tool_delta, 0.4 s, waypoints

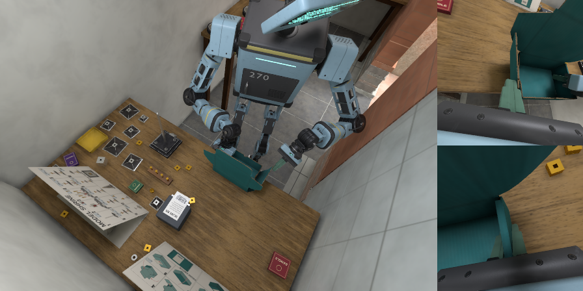R 59 1093 529, -28 87 -40, -83 0 56, 9. L 328 979 449, -60 68 -42, -70 -19 69, 0. Base. Camera 1116, 5 86 50, 100 -6 0

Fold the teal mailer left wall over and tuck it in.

R500500500499501499497 L552521542499499500515 B500500500
